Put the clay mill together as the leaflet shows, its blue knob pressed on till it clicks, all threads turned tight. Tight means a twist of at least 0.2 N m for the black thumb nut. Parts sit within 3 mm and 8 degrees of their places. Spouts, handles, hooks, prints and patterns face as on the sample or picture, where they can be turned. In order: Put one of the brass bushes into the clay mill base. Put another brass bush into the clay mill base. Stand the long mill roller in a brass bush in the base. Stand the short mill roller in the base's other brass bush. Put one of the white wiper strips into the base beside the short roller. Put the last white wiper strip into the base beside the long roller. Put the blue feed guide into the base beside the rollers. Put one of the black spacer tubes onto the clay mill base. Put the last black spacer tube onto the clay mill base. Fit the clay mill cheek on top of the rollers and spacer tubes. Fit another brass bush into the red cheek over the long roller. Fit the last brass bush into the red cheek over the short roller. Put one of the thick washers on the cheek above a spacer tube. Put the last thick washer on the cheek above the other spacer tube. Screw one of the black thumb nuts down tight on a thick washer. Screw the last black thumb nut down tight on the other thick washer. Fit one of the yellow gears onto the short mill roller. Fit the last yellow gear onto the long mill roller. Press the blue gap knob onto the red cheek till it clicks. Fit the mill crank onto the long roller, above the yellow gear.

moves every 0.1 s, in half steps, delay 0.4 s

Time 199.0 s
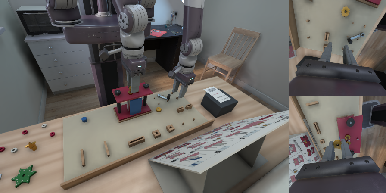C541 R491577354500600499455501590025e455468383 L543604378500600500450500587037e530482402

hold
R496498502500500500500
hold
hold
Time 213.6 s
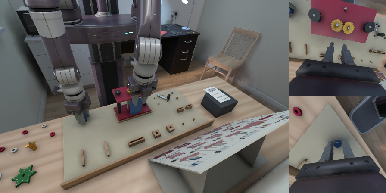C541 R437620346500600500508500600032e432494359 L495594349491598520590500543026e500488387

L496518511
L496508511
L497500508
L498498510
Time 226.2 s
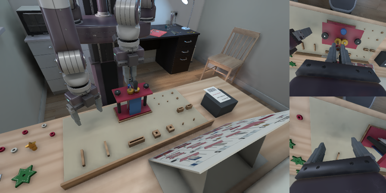C541 R449604337500600499563500577084e438482362 L486577361501600500590499543016e491464404

L500518504498504501500
L500516504
L501510502
L501508502
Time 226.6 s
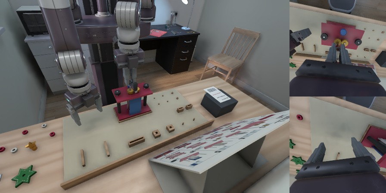C541 R449604337500600499563500577084e438482362 L486579361501600500591499542016e491466403

L499510503
L500516504500498500500
L502520504500496500500
L501518502
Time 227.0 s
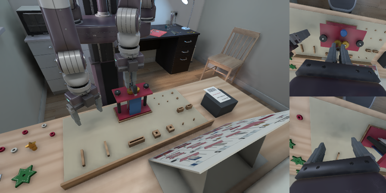C541 R449604337500600499563500577084e438482362 L486582361500600499591500541016e491468402

L499512503
L500506504
hold
hold
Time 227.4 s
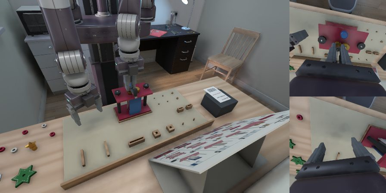C541 R449604337500600499563500577084e438482362 L486586361500600500591500542016e491470400

L500506504500500500510
L500506504500500500505
hold
L501500502
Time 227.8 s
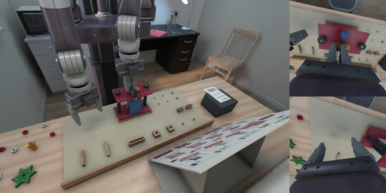C541 R449603337500600499563500577084e438482362 L486587361501600499591500542016e491471400

L501498502
L501488502
L501470502
L500442504
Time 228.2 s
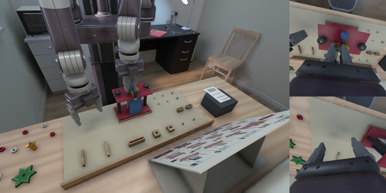C541 R449604337500600499563500577084e438482362 L486588361501600499591500542020e490471400

L505420507500502500500
L523420514500506500500
L549440522502512499500
L569488529502518499500
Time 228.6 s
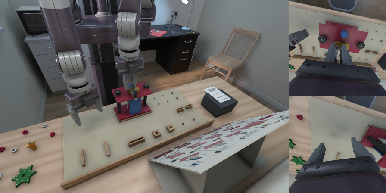C541 R449604337500600499563500577084e438482362 L486583361501600499591500542021e491470401

L582534532500520500500
L587558534502520499500
L585562535502522499500
L583562535500522500500
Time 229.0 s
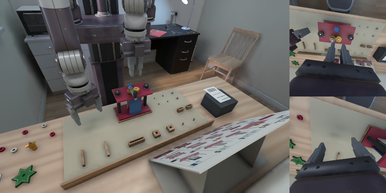C541 R449603337500600499563500577084e438482362 L493569364500600499593500536021e494459409

L583562535499520498500
L584562533499520498500
L583564534501520497500
L569564529501518497500
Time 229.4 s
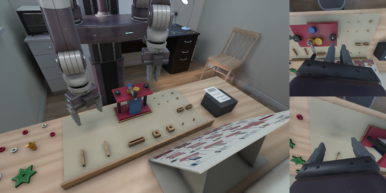C541 R449604337500600499563500577084e438482362 L511582370499600500598500521021e504463407

L554560522499514498500
L532546514499508498500
L515532509499504498500
L504516505
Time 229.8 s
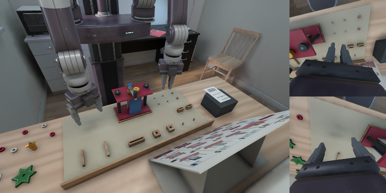C541 R449603337500600499563500577084e438482362 L528595376500600500600500507021e517472404

hold
hold
hold
hold
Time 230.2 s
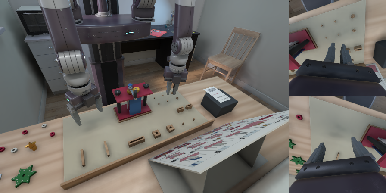C541 R449603337500600499564501577084e438482362 L534604379500600500600500501021e524481402

L498500501
hold
L498498501
hold
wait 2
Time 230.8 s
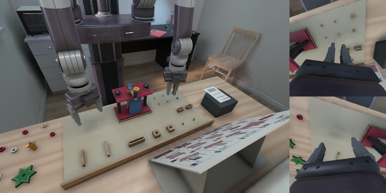C541 R449603337500600499563500577084e438482362 L534605379500600500600500501021e524482402

L499498503500500500540
L499498503500500500540
L499498503500500500540
L498500501500500500533
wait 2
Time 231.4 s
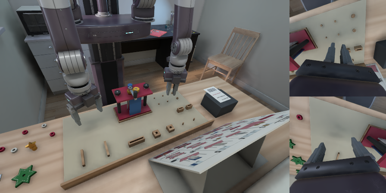C541 R449603337500600499563500577084e438482362 L534605379500600500600500501032e524481402

hold
hold
hold
hold
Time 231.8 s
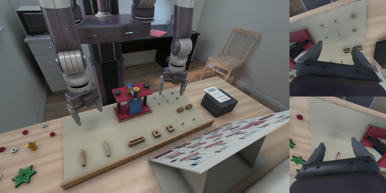C541 R449603337500600499563500577084e438482362 L534605379500600500600500501094e524482402

hold
hold
hold
hold
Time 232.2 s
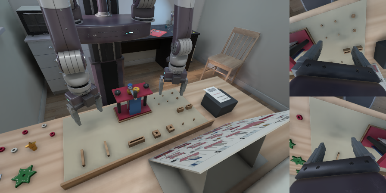C541 R449603337500600499563500577084e438482362 L534605379500600500600500501094e524482402

hold
hold
hold
hold
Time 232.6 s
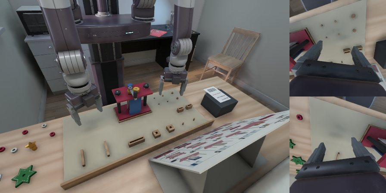C541 R449603337500600499563500577084e438482362 L534605379500600500600500501094e524482402

done
